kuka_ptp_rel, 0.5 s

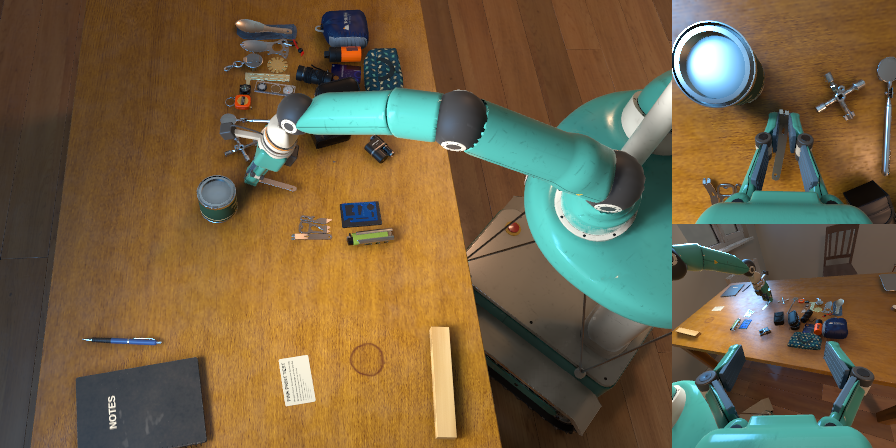R joints 0 5 129 79 45 57, 450 -52 284, 41 86 -31, 87 -47 -14, 96. L joints 28 48 63 152 -41 19, 617 538 34, 31 21 -93, 56 -83 0, 12. Torso joints 444. Camera 49 1058 1239, 27 -40 -88, -76 -65 6

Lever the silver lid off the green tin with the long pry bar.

L: PTP_REL {A1 0.25, A2 1.55, A3 -1.08, A4 0.11, A5 -0.26, A6 -0.19}
L: GRIP(21.7)
